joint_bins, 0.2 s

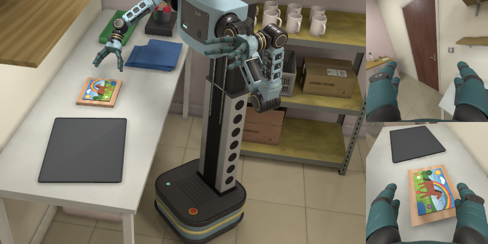R joints -63 52 31 104 127 -39 -2, 326 -411 126, 61 49 -62, 63 -78 0, 112, tips 19 -66 131, 19 65 131, -19 67 131, -19 -66 131. L joints 3 45 73 132 -97 85 -100, 361 469 628, 99 -8 -7, -9 -99 -12, 112, tips 19 66 131, 19 -66 131, -19 -66 131, -19 66 131. Torso joints 832. Base. Camera 1248 1504 1381, -47 -64 -60, -82 56 4

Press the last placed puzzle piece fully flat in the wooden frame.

128 93 136 151 93 129 155 255 128 128 128 128 128 128 128 128 128 128 128 128 128 128 128 128 128 128 128 255 128 128 128 128 128 128 128 128 128 128 128 128 128 128 128 128
